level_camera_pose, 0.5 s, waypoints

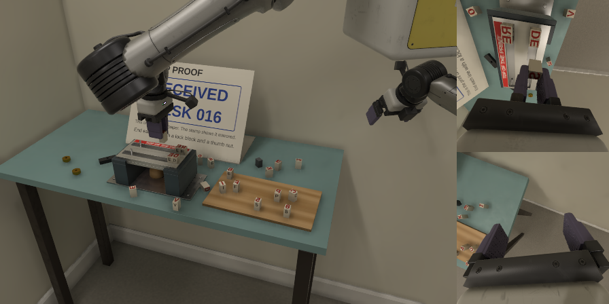R 440 461 959, -11 82 56, 98 0 19, 94. L -191 486 919, 0 100 0, -37 0 -93, 18. Base. Camera 1422, 0 52 86, 100 0 0
R610615490489582556598500519094 L452622480500600500463500407018 B500500500

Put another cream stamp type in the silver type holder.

L451634480500600500467500406014
